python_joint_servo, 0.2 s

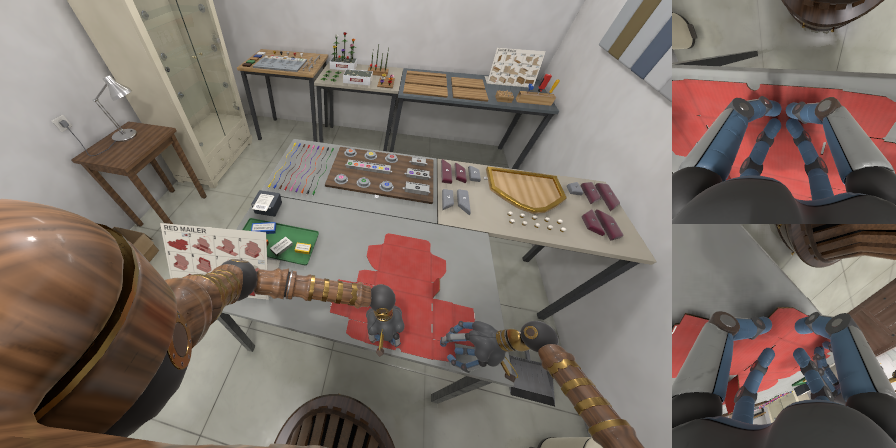R joints 85 45 -114 90 76 -67 -86, 495 -261 47, -7 53 -84, -12 84 54, 53, tips 0 -37 180, 35 0 179, 0 35 179, -35 0 179. L joints 41 40 -115 96 39 -67 34, 464 -36 23, 2 -20 -98, -79 60 -14, 18, tips 0 18 178, 20 0 179, 0 -20 179, -18 0 178. Torso joints 609. Base. Camera 105 26 1030, 60 23 -76, 36 -93 0
right.servo_j([1.476, 0.778, -1.996, 1.570, 1.324, -1.172, -1.507])
right.gripper.move(0.053)
right.move_thumb(0.000, -0.037, 0.180)
right.move_index(0.035, 0.000, 0.179)
right.move_middle(0.000, 0.035, 0.179)
right.move_ring(-0.035, 0.000, 0.179)
left.servo_j([0.713, 0.703, -2.011, 1.673, 0.681, -1.176, 0.599])
left.gripper.move(0.018)
left.move_thumb(0.000, 0.018, 0.178)
left.move_index(0.020, 0.000, 0.179)
left.move_middle(0.000, -0.020, 0.179)
left.move_ring(-0.018, 0.000, 0.178)
torso.move(0.609)
base.move(0.000, 0.000, 0.000)

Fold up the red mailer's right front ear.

right.servo_j([1.489, 0.773, -1.969, 1.561, 1.404, -1.203, -1.561])
right.gripper.move(0.050)
right.move_thumb(0.000, -0.034, 0.178)
left.servo_j([0.717, 0.694, -2.020, 1.652, 0.673, -1.148, 0.590])
left.gripper.move(0.031)
left.move_thumb(0.000, 0.031, 0.184)
left.move_ring(-0.029, 0.003, 0.183)
torso.move(0.608)
